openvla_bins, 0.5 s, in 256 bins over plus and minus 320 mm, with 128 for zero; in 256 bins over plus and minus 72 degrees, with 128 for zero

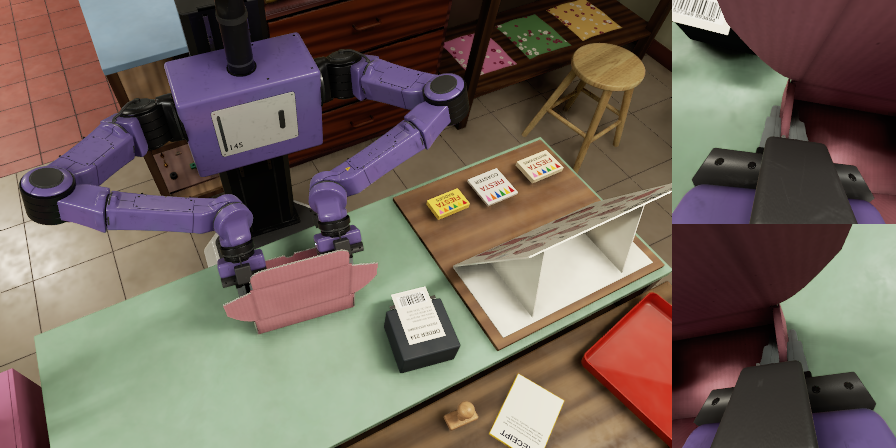R -176 183 1089, 19 94 27, -95 24 -17, 13. L 24 132 1126, 20 94 27, -95 25 -17, 13. Base. Camera 1031, -1 -58 -82

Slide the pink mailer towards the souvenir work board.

128 127 127 129 131 126 92 127 121 122 128 128 128 71 128 128 128
